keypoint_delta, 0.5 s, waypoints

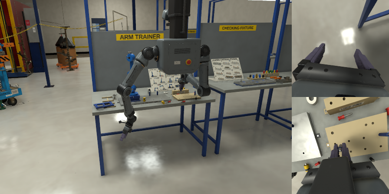R 375 581 2074, -11 94 32, 98 4 22, 13. L -229 938 1645, -42 88 -19, 16 28 95, 94. Base. Camera 1456, 0 31 95, 100 2 0

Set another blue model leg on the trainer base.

R329504455478500466441499481 L500500500 B500500500
